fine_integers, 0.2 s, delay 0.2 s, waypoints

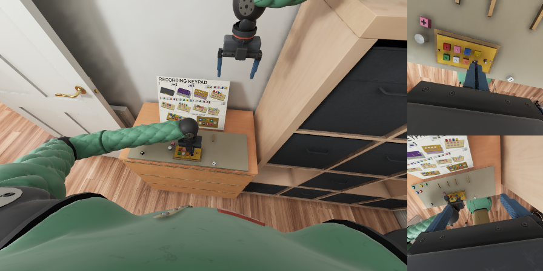R 637 -61 460, 0 0 -100, 0 -100 0, 110. L 499 109 77, 0 0 -100, -1 -100 0, 4. Camera 133 7 803, 54 5 -84, 10 -100 0
63726,-6145,46045,31407,-1,-42,11000,49914,10895,7704,-31415,185,-48,372

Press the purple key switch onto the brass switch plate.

63784,-6119,46021,31412,-5,-24,11000,49850,10775,6071,-31427,171,-30,0
